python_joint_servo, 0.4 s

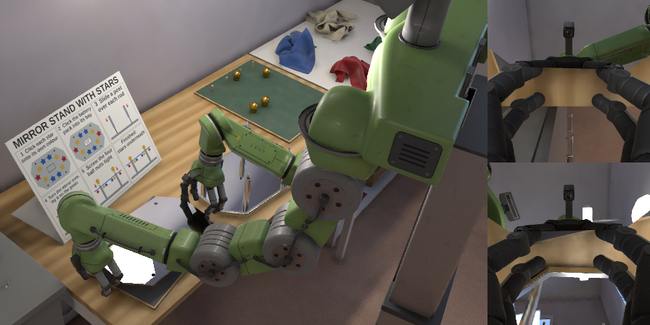R joints -10 10 -2 101 139 133 157, 477 -93 50, 5 14 -99, 97 -23 2, 52, tips 18 -34 147, 18 34 146, -18 34 147, -18 -34 147. L joints 10 13 29 56 146 124 115, 554 245 47, -2 -16 -99, -98 22 -2, 51, tips 18 34 147, 18 -33 147, -18 -33 147, -18 34 147. Torso joints 733. Base. Camera -76 930 1172, 30 -71 -64, -89 -45 8
right.servo_j([-0.181, 0.174, -0.033, 1.770, 2.421, 2.316, 2.735])
right.gripper.move(0.052)
right.move_thumb(0.018, -0.034, 0.147)
right.move_index(0.018, 0.034, 0.146)
right.move_middle(-0.018, 0.034, 0.147)
right.move_ring(-0.018, -0.034, 0.147)
left.servo_j([0.179, 0.225, 0.505, 0.970, 2.541, 2.161, 2.009])
left.gripper.move(0.051)
left.move_thumb(0.018, 0.034, 0.147)
left.move_index(0.018, -0.033, 0.147)
left.move_middle(-0.018, -0.033, 0.147)
left.move_ring(-0.018, 0.034, 0.147)
torso.move(0.733)
base.move(0.000, 0.000, 0.000)

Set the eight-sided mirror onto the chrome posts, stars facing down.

right.servo_j([-0.192, 0.179, -0.022, 1.775, 2.404, 2.350, 2.721])
right.move_thumb(0.019, -0.034, 0.147)
right.move_index(0.018, 0.034, 0.147)
right.move_middle(-0.018, 0.035, 0.147)
right.move_ring(-0.018, -0.035, 0.147)
left.servo_j([0.169, 0.209, 0.527, 0.983, 2.527, 2.198, 2.000])
left.gripper.move(0.052)
left.move_thumb(0.019, 0.034, 0.146)
left.move_index(0.018, -0.034, 0.147)
left.move_middle(-0.018, -0.034, 0.147)
